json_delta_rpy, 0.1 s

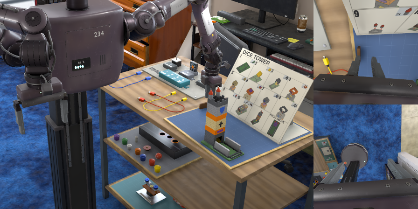R 366 -248 1211, 0 0 -100, 0 -100 0, 110. L -32 670 876, 0 0 -100, 99 -10 0, 28. Base. Camera 1440 -571 1861, -74 48 -48, 53 85 2

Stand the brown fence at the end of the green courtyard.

{"left": {"position": {"x": -7.6, "y": -2.5, "z": -3.1}, "rotation": {"roll": 0.0, "pitch": -0.1, "yaw": 1.4}}}
